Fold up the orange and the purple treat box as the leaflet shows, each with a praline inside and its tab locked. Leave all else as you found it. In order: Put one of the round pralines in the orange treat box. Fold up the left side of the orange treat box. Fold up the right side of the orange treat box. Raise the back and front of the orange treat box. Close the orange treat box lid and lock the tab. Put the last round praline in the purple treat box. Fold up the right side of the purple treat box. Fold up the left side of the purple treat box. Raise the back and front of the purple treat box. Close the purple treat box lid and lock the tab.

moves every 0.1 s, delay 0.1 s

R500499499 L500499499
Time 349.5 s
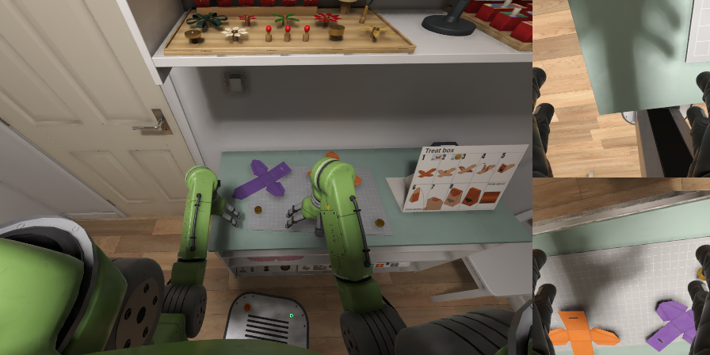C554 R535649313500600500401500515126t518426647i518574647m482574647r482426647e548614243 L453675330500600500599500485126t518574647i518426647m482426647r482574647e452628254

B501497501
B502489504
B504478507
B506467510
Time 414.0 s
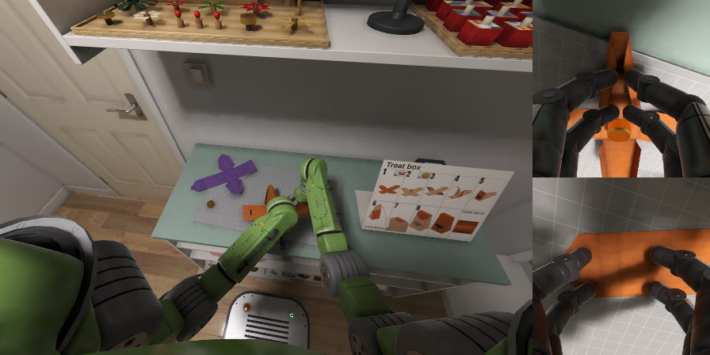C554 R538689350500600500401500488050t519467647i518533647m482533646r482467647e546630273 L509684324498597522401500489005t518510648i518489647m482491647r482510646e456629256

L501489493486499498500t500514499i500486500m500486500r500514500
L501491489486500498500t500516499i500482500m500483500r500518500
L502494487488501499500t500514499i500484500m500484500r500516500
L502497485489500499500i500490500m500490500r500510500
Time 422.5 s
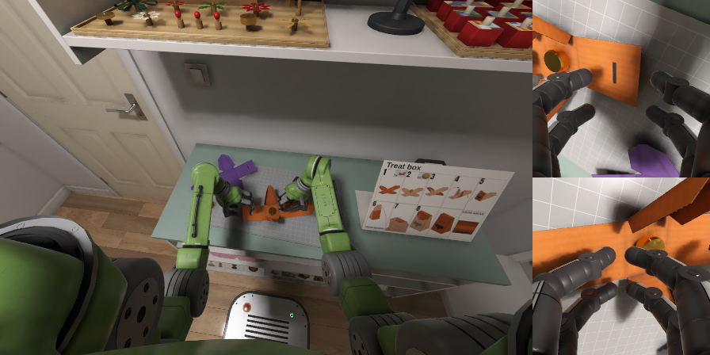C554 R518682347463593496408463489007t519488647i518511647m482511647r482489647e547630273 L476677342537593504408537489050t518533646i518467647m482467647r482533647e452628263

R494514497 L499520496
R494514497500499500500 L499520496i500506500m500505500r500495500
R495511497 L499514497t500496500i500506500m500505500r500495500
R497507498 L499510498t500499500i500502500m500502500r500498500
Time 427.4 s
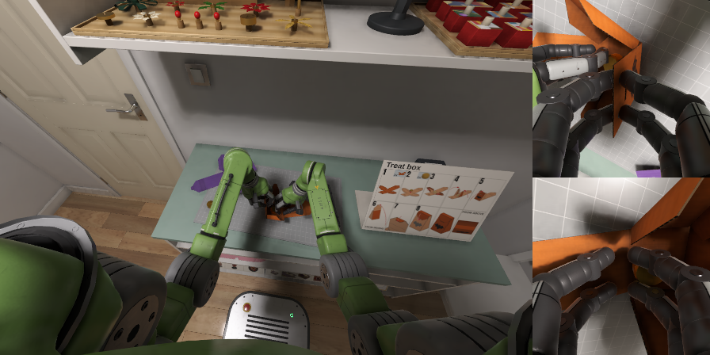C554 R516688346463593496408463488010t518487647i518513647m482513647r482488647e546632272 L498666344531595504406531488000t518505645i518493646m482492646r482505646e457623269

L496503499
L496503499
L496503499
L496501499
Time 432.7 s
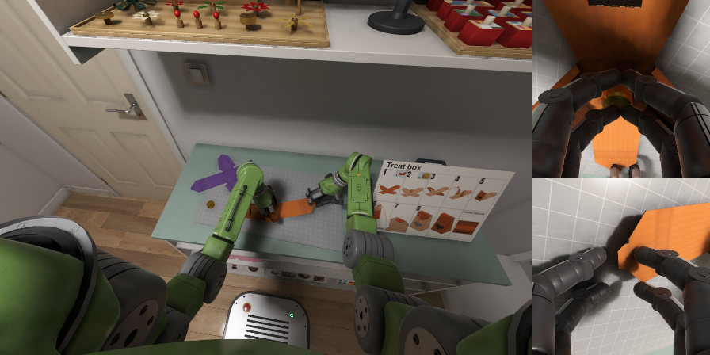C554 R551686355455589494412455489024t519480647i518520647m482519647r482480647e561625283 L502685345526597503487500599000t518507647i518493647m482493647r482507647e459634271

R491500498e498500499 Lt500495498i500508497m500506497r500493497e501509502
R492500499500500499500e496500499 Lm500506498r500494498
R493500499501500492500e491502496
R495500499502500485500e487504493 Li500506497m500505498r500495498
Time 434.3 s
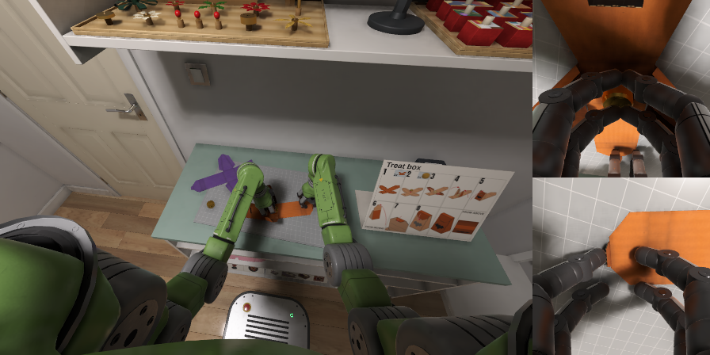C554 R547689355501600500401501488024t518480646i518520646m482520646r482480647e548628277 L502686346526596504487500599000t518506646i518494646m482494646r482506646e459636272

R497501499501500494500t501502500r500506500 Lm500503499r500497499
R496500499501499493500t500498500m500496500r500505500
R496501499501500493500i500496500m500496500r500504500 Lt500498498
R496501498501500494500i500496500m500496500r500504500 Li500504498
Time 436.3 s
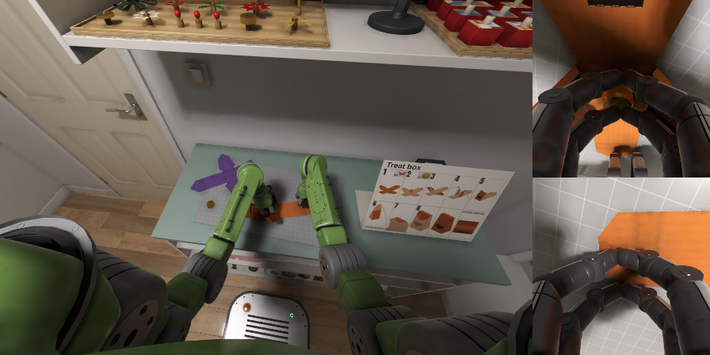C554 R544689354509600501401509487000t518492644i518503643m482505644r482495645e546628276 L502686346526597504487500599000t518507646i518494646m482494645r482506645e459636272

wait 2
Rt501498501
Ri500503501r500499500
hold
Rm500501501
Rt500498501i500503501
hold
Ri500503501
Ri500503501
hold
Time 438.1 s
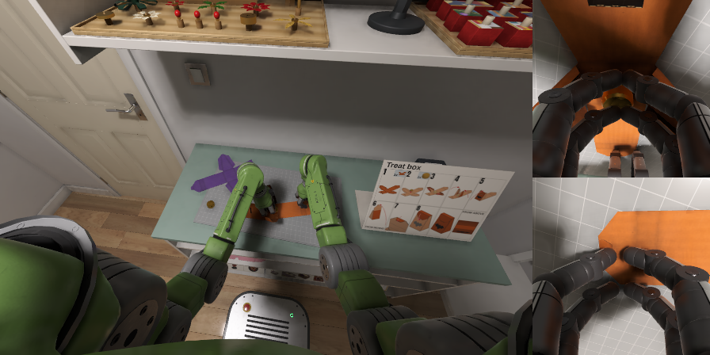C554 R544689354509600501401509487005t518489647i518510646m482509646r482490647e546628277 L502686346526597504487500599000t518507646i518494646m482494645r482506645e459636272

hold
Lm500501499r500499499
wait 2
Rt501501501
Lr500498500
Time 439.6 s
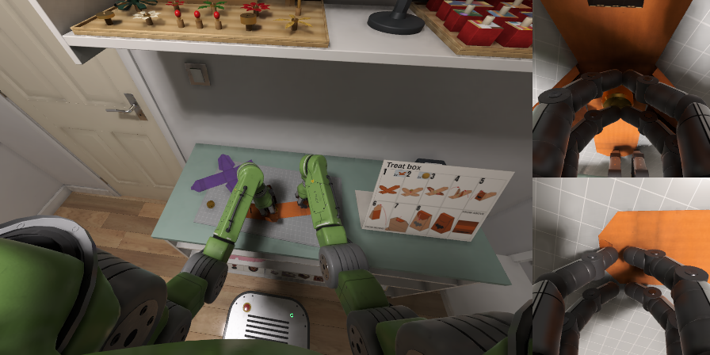C554 R544689354509600501401509487003t519490647i518510647m482510647r482490647e546628277 L502686346526597504487500599000t518507646i518494646m482493645r482507645e459636272

hold
hold
Ri500504501m500501500
hold
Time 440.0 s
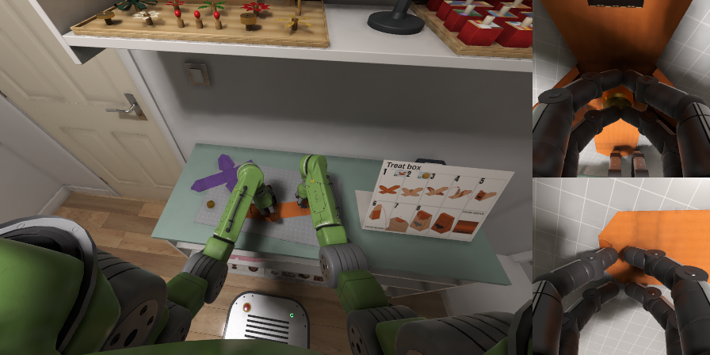C554 R544689354509600501401509487003t519490646i518510647m482510647r482490647e546628277 L502686346526597504487500599000t518507646i518494646m482493645r482507645e459636272

hold
hold
hold
Rt499500501m500501501
hold
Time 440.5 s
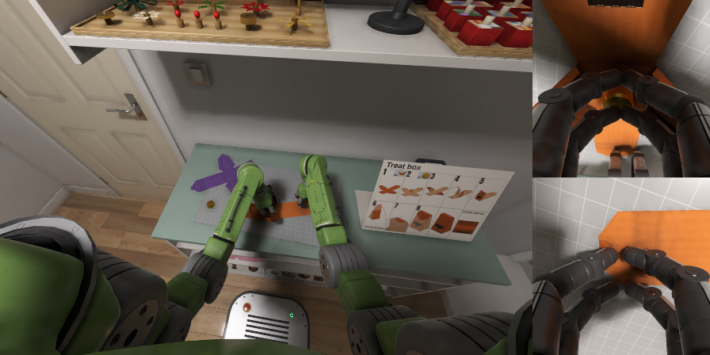C554 R544689354509600501401509487004t519490646i518510646m482511646r482490647e546628277 L502686346526597504487500599000t518507646i518494646m482493645r482507645e459636272

Li500503499
hold
Rm500501501
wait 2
Rt501500499i500503501
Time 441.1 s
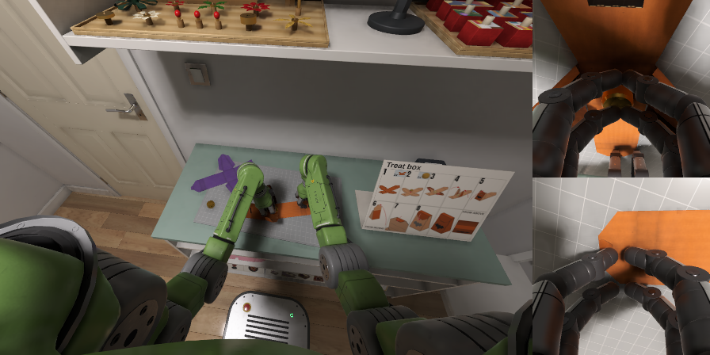C554 R544689354509600501401509487004t518490647i518511647m482510647r482490647e546628277 L502686346526597504487500599000t518507646i518494646m482493645r482507645e459636272

Rm500501500
Ri500502501
hold
Lr500497500
Rm500500501
Lm500503499
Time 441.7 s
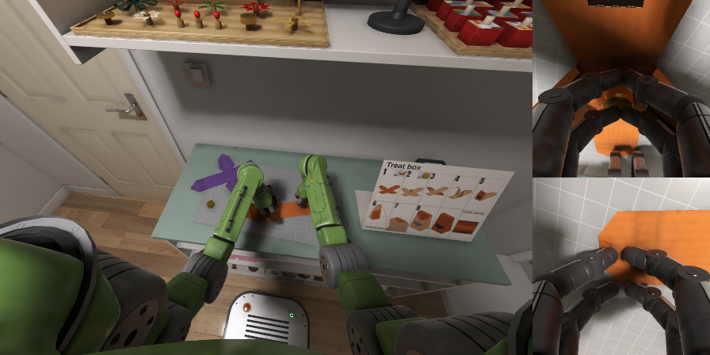C554 R544689354508600501401509487004t519490646i518511647m482510647r482490647e546628277 L502686346526597504487500599000t518507646i518494646m482493645r482506645e459636272

Lm500503499r500498499
hold
Rm500501500
hold
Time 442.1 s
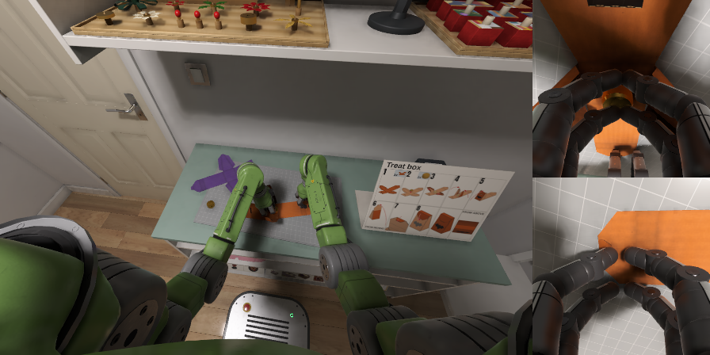C554 R544689354508600501401509487004t519490646i518511647m482510647r482490647e546628277 L502686346526597504487500599000t518507646i518494646m482493645r482506645e459636272

Ri500501501
hold
Li500504498
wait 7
Ri500501501
hold
hold
Li500503499
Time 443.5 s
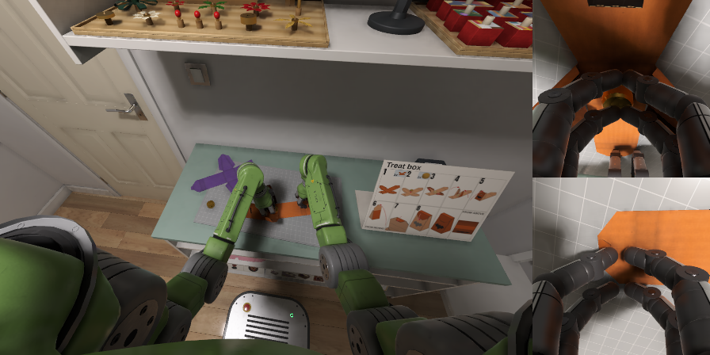C554 R544689354508600501401508487004t519490646i518510647m482510647r482490647e546628277 L502686346526597504487500599000t518507646i518494646m482493645r482506645e459636272

Rm500499500
Rm500499500
Rt500499501i500502501m500501500r500499500
R501501499500500499500t500494501i500508501m500507500r500494500
R501500499500500498500t500487500i500516500m500512500r500488500
R502498499501500497500t500487500i500519500m500513500r500487500
R502494499501500496500i500518500m500512500
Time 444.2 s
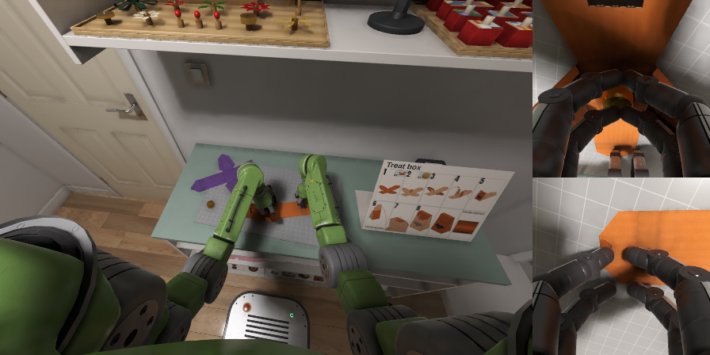C554 R544689354510600501401510487014t519484647i518514647m482514646r482485647e545628277 L502686346526597504487500599000t518507646i518494646m482493645r482506645e459636272

R500489500i500513500m500507500
R498484502i500501500m500502500
R496482504i500495500
R494484505500500501500i500493500m500499500
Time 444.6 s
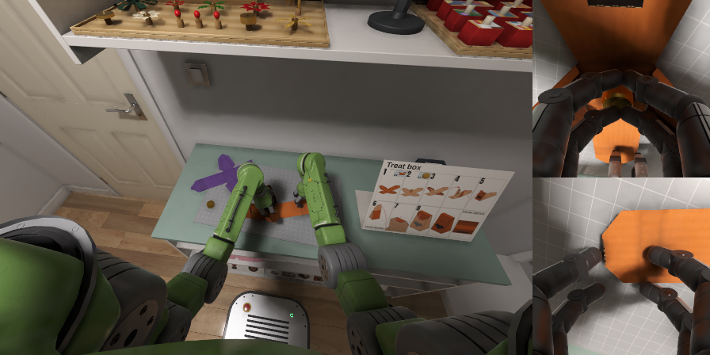C554 R544686354513599502402513488039t519476647i518531647m482525647r482476647e545627277 L502686346526597504487500599000t518507646i518494646m482493645r482506645e459636272

R494487505500500502500i500495500
R496492504499500502500
R498496502
R499498501500500501500
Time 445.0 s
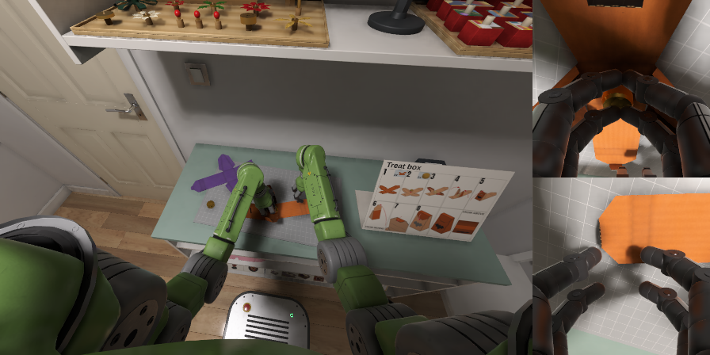C554 R542679357511599502401511487033t519476647i518525647m482524647r482476647e544624280 L502686346526597504487500599000t518507646i518494646m482493645r482506645e459636272

hold
hold
R501499499500500501500
R504498498499500507500
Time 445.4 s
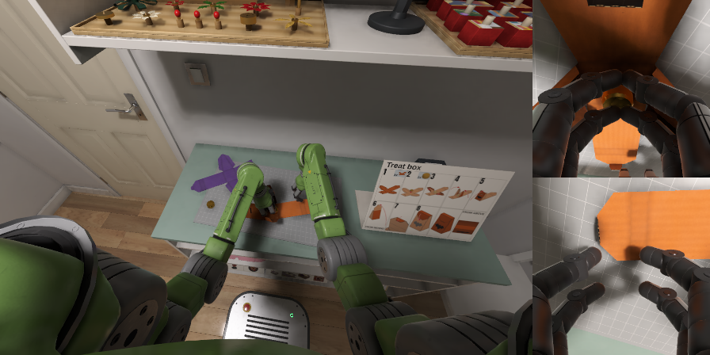C554 R541679357510599501401510487032t519476647i518524647m482524647r482476647e544624280 L502686346526597504487500599000t518507646i518494646m482493645r482506645e459636272

R508497496498500513500
R510497496498500516500
R510497496498500516500
R509499496498500516500
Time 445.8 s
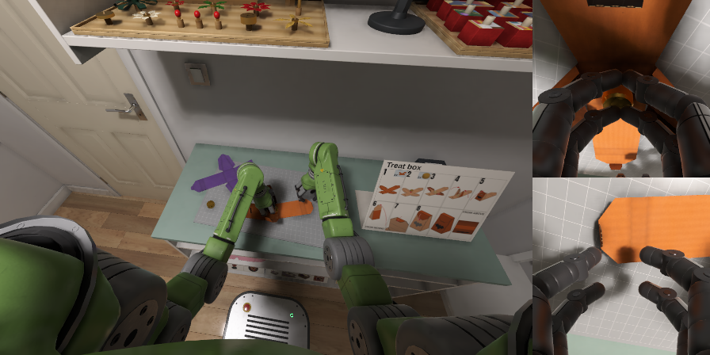C554 R544678356494600499401494487032t519476647i518524647m482524647r482476647e549624280 L502686346526597504487500599000t518507646i518494646m482493645r482506645e459636272

R509502496498500516500
R508508497498500516500 Li500504498
R507513498498500515500
R504516499499500509500
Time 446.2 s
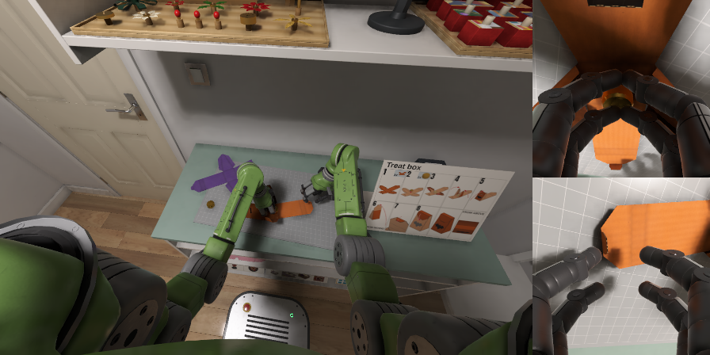C554 R547679355471596496405470488032t519476647i518524647m482524647r482476647e555624281 L502686346526597504487500599000t518507646i518494646m482493645r482506645e459636272

R500515499
R498512499
R498508499
R496504498
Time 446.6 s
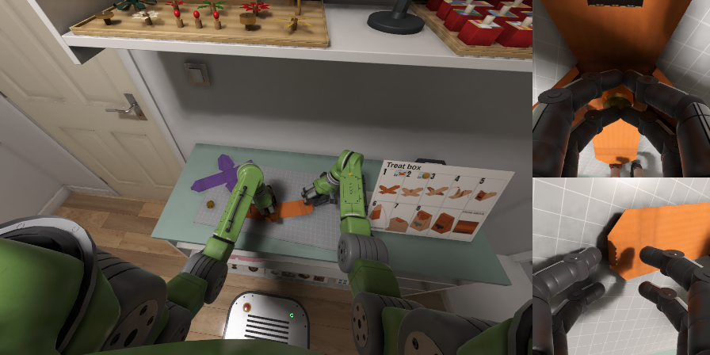C554 R547686355463593495408463488032t519476647i518524647m482524647r482476647e557625282 L502686346526597504487500599000t518507646i518494646m482493645r482506645e459636271

R493501498
R492499498
R493498498
R494497498
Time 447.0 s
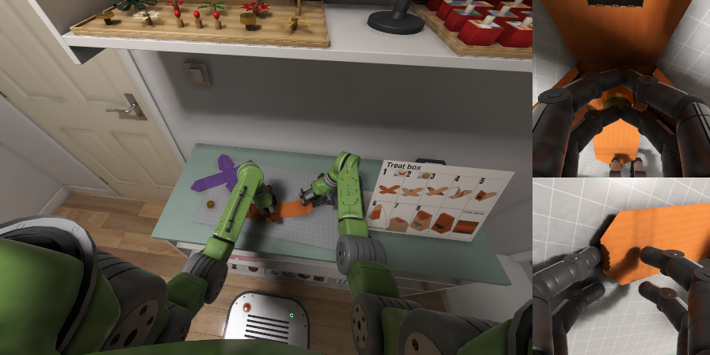C554 R545687354463593495408463488032t519476647i518524647m482524647r482476647e556626281 L502686346526597504487500599000t518507646i518494646m482493645r482506645e459636272

R493495499
R491493499
R490489498 Li500503499
R489479497
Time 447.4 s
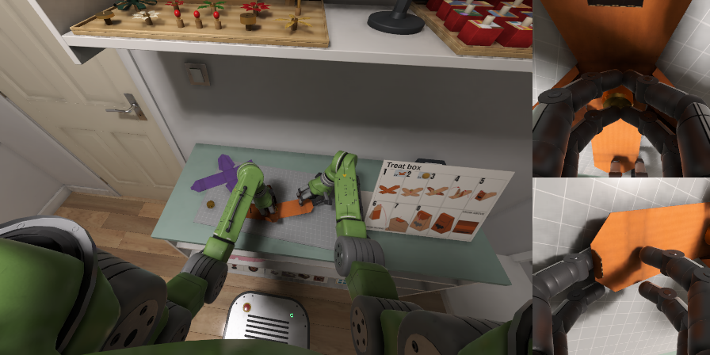C554 R542685354463593495408463488032t519476647i518524647m482524647r482476647e555626280 L502686346526597504487500599000t518507646i518494646m482493645r482506645e459636272

R489470497
R486465497
R481464497
R476465497
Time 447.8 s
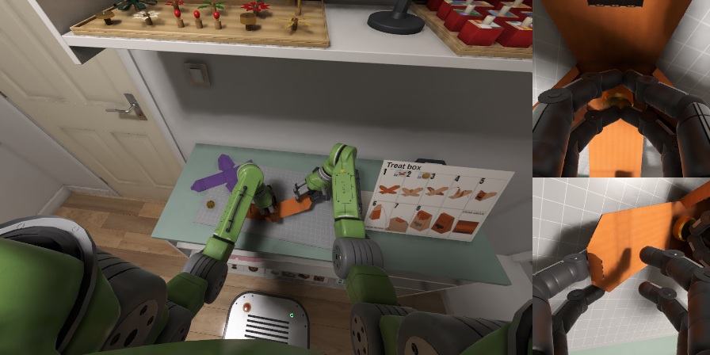C554 R537674353463593496408463488032t519476647i518524647m482524647r482476647e553625279 L502686346526597504487500599000t518507646i518494646m482493645r482506645e459636272

R472468496
R470474495
R470478496
R473485496
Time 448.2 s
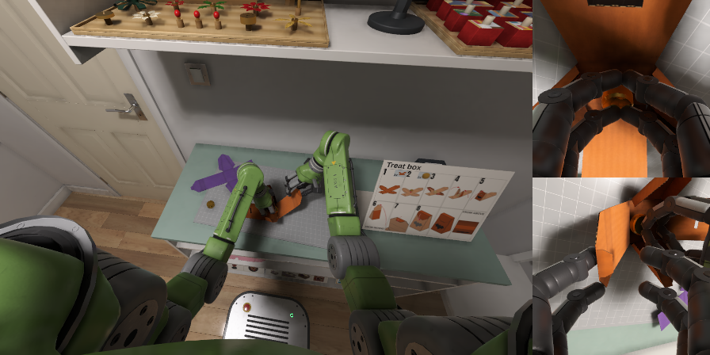C554 R525660352464593496408463488032t519476647i518524647m482524647r482476647e549621280 L502686346526597504487500599000t518507646i518494646m482493645r482506645e459636272

R477489496
R483493496
R488495497
R493497498
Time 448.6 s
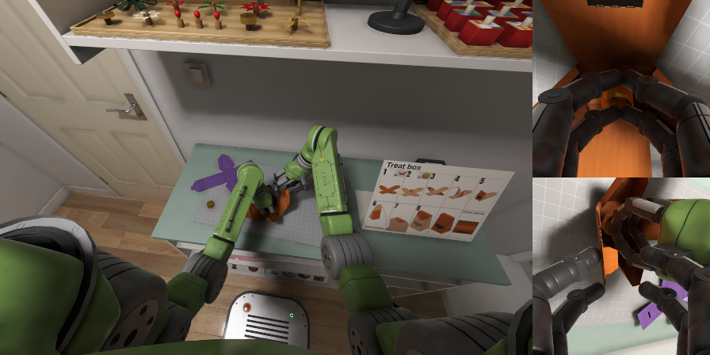C554 R515655350464593495408463488032t519475647i518524647m482524647r482476647e545620280 L502686346526597504487500599000t518507646i518494646m482493645r482506645e459636272

R498499499
hold
hold
hold
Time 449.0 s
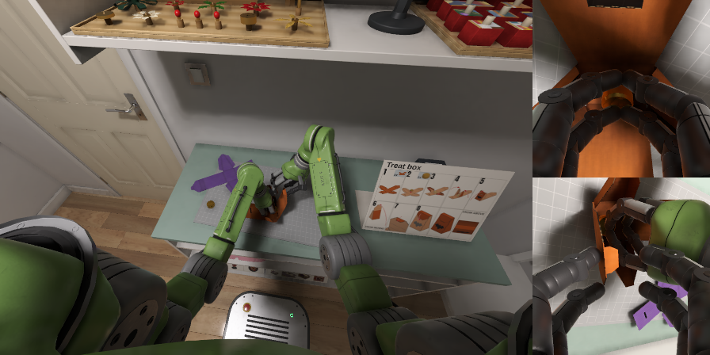C554 R514655350463593495408463488032t519475647i518524647m482524647r482476647e545620280 L502686346526597504487500599000t518507646i518494646m482493645r482506645e459636272

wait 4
Li500504498
hold
hold
Li500504499
R501500500
R509502501
R519504501
R524506502
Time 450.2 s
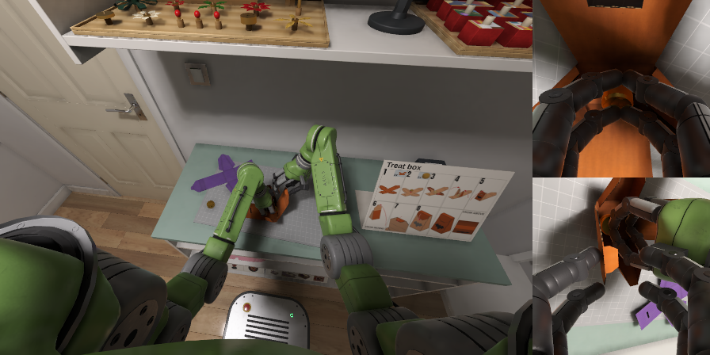C554 R517655351463593495408463488032t519475647i518524647m482524647r482476647e545620280 L502686346526597504487500599000t518507646i518494646m482493645r482506645e460636272

R525507503
R524506502
R523503502
R521495502
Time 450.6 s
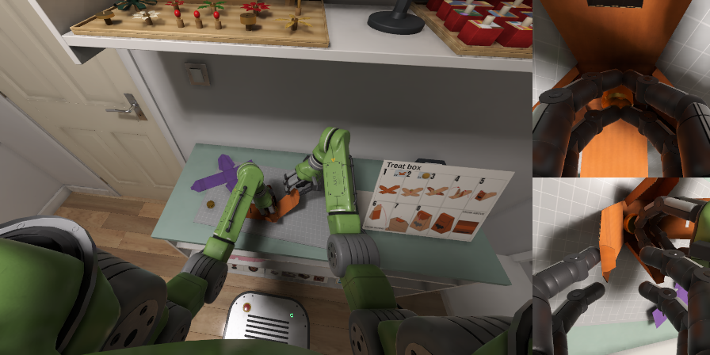C554 R527658352463593495408463488032t519475647i518524647m482524647r482476647e549620280 L502686346526597504487500599000t518507646i518494646m482493645r482506645e459636272

R519489502
R511492500
hold
R500499499 Li500503498
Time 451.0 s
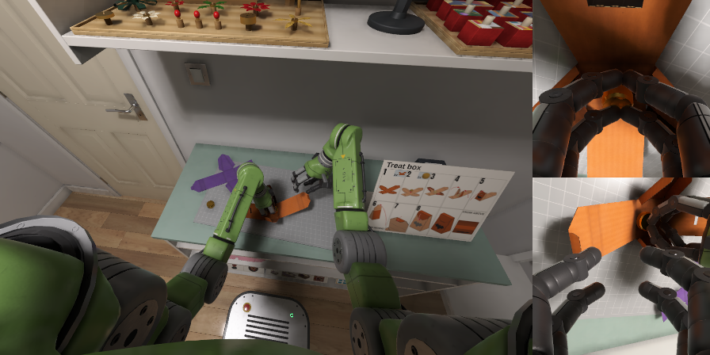C554 R533655353463593495408463488032t519475647i518524647m482524647r482476647e552618281 L502686346526597504487500599000t518507646i518494646m482493645r482506645e459636272

hold
R500500496501500499500t500498500i500503500m500502500r500497500
R503503478507501493500t500492500i500508500m500508500r500492500
R506506458513502486500t500487500i500513500m500513500r500487500
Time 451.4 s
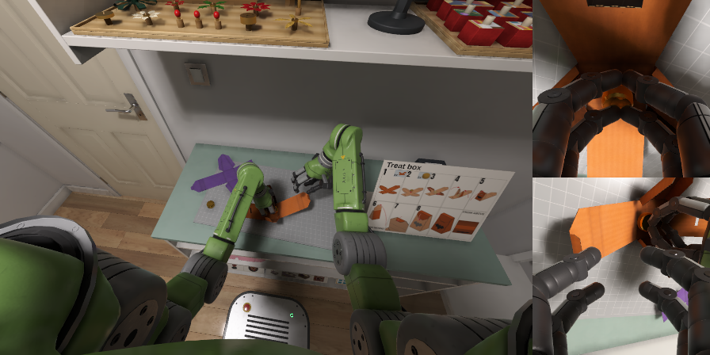C554 R534656351465594497407465488035t519474647i518525647m482525647r482474647e552618280 L502686345526597504487500599000t518507646i518494646m482493645r482506645e459636271

R506507446516502482500t500484500i500517500m500517500r500483500
R504508444517503481500t500483500i500518500m500519500r500482500
R492510448519503485500t500482500i500519500m500519500r500481500
R478511454520502491500t500482500i500519500m500519500r500481500e508519421 Le500499501
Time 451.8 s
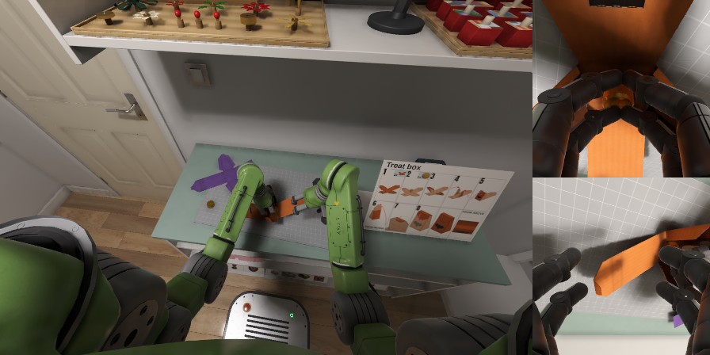C554 R536659331490597522401493487073t519455647i518544647m482544647r482456647e548629252 L502686346526597504487500599000t518507646i518494646m482494645r482507645e459636272

R466511462521501497500t500482500i500519500m500519500r500481500
R459512469521500501500t500482499i500519499m500518499r500482499
R457515477520500503500t500487499i500515499m500515499r500485499
R459517485519500504500
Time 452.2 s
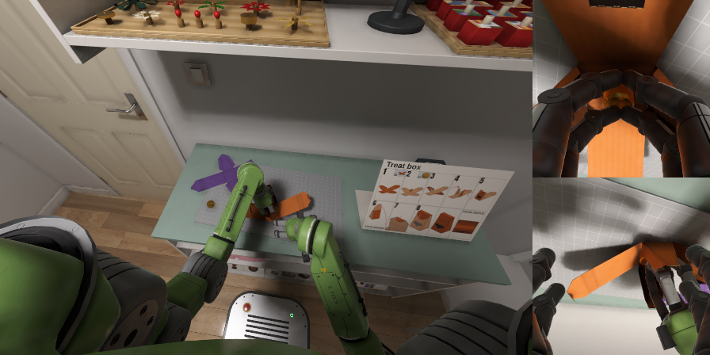C554 R522664316495586551401502488120t519432647i518568647m482567647r482433647e556636222 L502686346526597504487500599000t518507646i518494646m482493645r482506645e460636273

R466516492515499504500t499496500m500504500
R475513496511499503500
R485507499506499502500t500499500
R494503499 Li500504499
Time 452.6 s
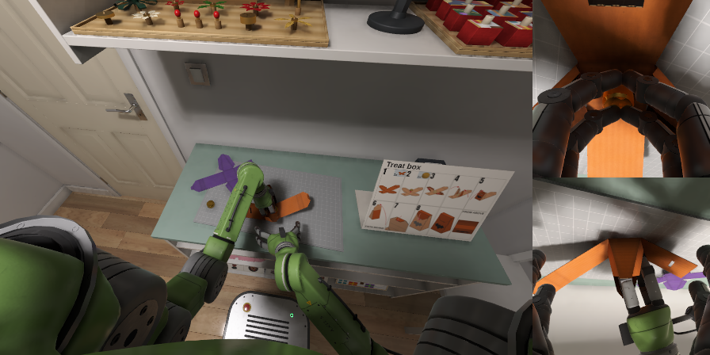C554 R508669314492574567401500488126t518425646i518574646m482574646r482426646e567638218 L502686346526597504487500599000t518507646i518494646m482493645r482506645e459636272

hold
hold
hold
hold
Rt500499500i500501500m500501500r500499500
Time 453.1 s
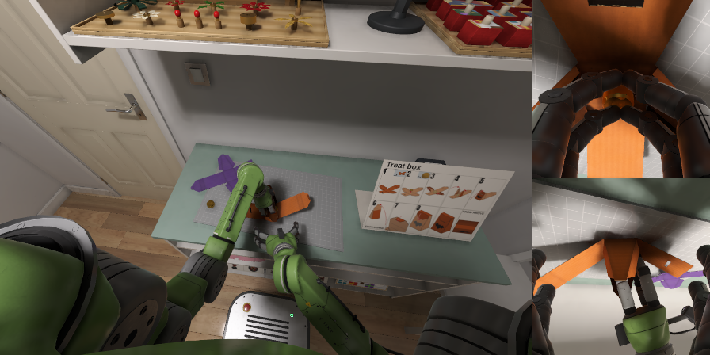C554 R508670314491573568401500487126t519426646i518574646m482574646r482426646e567638219 L502686346526597504487500599000t518507646i518494646m482493645r482506645e459636272

Rt500493497i500507497m500507497r500493497
Rt500484490i500517491m500517491r500483491
Rt500476483i500524485m500524485r500477485
Rt500480484i500522485m500522485r500479485
Rr500486489 Lm500502499
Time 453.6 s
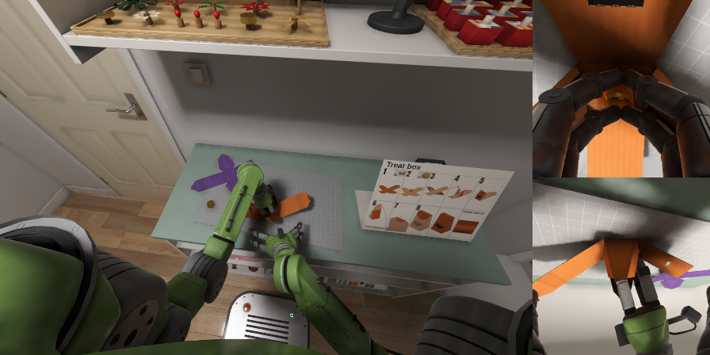C554 R508670314491573568401500487126t519406634i518593636m482593636r482408636e567638219 L502686346526597504487500599000t518507646i518494646m482493645r482506645e459636272

hold
Rr500497498
hold
R499505504
R498519515
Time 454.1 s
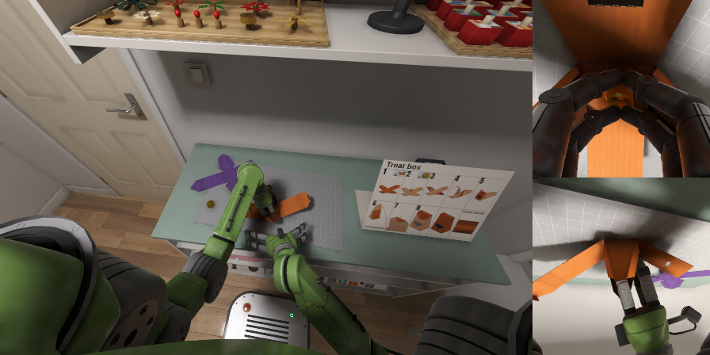C554 R508670314491573568401500487126t519399627i518602629m482602629r482397628e567638219 L502686346526597504487500599000t518507646i518494646m482493645r482506645e459636272

R497531523
R496534525
R496531523
R498523519
